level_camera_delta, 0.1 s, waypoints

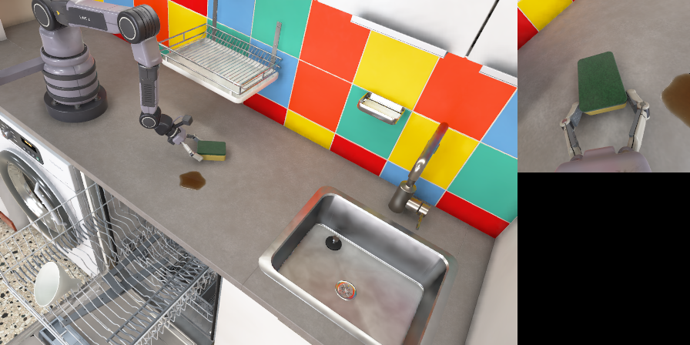R -82 860 962, 77 63 4, 7 -2 -100, 70. Camera 1806, 9 70 71, 99 -13 0

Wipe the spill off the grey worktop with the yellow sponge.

R500499499501499501472
